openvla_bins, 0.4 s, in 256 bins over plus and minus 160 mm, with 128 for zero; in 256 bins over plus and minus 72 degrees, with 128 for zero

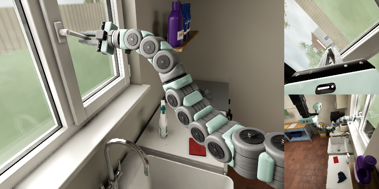R -238 -230 722, -90 -16 42, -17 99 1, 20. Base. Camera 1694, -6 -89 -46

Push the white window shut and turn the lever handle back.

116 168 113 74 120 151 1 128 128 128
